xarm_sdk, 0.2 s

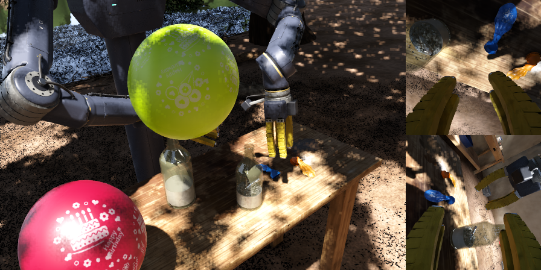R 474 11 161, 76 59 -27, 52 -30 80, 82. L 643 98 132, 17 -5 -98, -39 91 -11, 47. Camera 1089 -509 616, -69 52 -49, 64 77 -8
right.set_servo_cartesian([473.7, 10.8, 160.8, 108.4, -32.2, 118.0])
right.set_gripper_position(634)
left.set_servo_cartesian([643.0, 98.5, 132.5, -173.4, 8.0, -155.7])
left.set_gripper_position(360)

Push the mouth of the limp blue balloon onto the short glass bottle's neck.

right.set_servo_cartesian([473.8, 10.7, 160.8, 108.4, -32.2, 118.1])
right.set_gripper_position(631)
left.set_servo_cartesian([641.0, 102.5, 120.5, -175.2, 12.2, -169.5])
left.set_gripper_position(354)
